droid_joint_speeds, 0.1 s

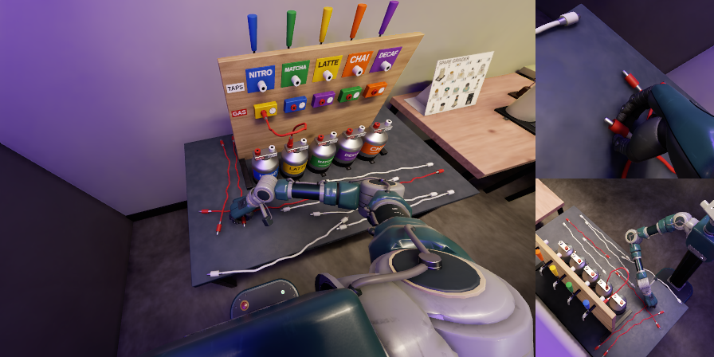R joints 40 39 -77 98 68 -44 -36, 409 -2 16, 3 -2 -100, 7 100 -2, 17, tips 16 32 123, 23 64 125, 6 64 124, -10 40 65, -22 39 59. Torso joints 731. Base. Head -16 56. Camera 121 -23 720, 53 -15 -83, -28 -96 0

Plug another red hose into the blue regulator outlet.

[0.00, 0.00, 0.00, 0.00, 0.00, 0.00, 0.00, 0.87, 0.003, 0.063, -0.025, -0.003, -0.034, -0.013, 0.000, -0.027, -0.014, 0.000, 0.002, -0.035, -0.001, 0.000, -0.022, 0.000, 0.000, 0.000, 0.00, 0.00, 0.00]
